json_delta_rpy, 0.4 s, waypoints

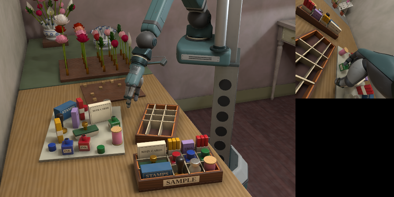R 224 634 95, 14 5 -99, 11 99 7, 32, tips 15 14 125, 16 79 125, 6 44 74. Base. Camera -133 1672 637, 25 -86 -44, -96 -26 -2

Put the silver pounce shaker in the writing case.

{"arm": {"position": {"x": 94.2, "y": -31.0, "z": 19.0}, "rotation": {"roll": -2.1, "pitch": 5.3, "yaw": -15.0}, "grip": 0.25, "thumb": {"thumb_x": -0.1, "thumb_y": 5.9, "thumb_z": -1.2}, "index": {"index_x": 0.0, "index_y": -4.9, "index_z": -0.1}, "middle": {"middle_x": 1.0, "middle_y": 0.0, "middle_z": 0.0}}, "base": {"forward": -0.1, "left": 0.0, "turn_left": 0.1}}
